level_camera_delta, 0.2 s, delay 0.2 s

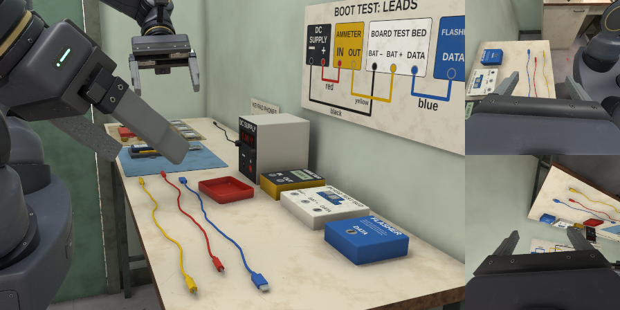R -87 94 374, 60 68 42, -69 18 70, 101. L -122 84 801, 21 63 -75, -97 5 -23, 97. Base. Camera 341, 0 26 97, 100 0 0

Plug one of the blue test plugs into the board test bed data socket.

R505537518486466503495 L503530510515529496495 B500500500
